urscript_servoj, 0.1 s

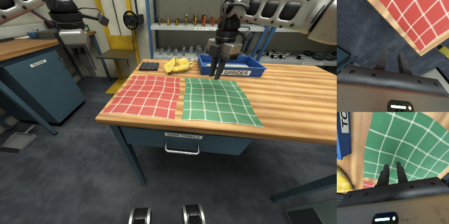R joints 114 28 -109 62 -69 94 -83, 557 -217 916, 0 0 -100, -91 -41 0, 21. L joints 108 38 -85 74 95 -107 -32, 526 244 961, 8 4 -100, -93 -35 -9, 29. Torso joints 242. Base. Head -3 43. Camera 123 -4 1120, 73 -4 -68, -5 -100 0
servoj([1.9816, 0.4963, -1.8961, 1.0776, -1.2006, 1.6377, -1.4543]) # right
rq_move(207) # right
servoj([1.8818, 0.6585, -1.4865, 1.2933, 1.6523, -1.8621, -0.5663]) # left
rq_move(187) # left
set_torso([0.242])
set_base([0.000, 0.000, 0.0000])
set_head([-0.0494, 0.7509])

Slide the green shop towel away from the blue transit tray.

servoj([1.9839, 0.4984, -1.8959, 1.0826, -1.2006, 1.6381, -1.4516]) # right
servoj([1.8832, 0.6616, -1.4856, 1.2997, 1.6527, -1.8621, -0.5628]) # left
set_base([0.053, -0.002, -0.0757])
set_head([-0.0470, 0.7508])
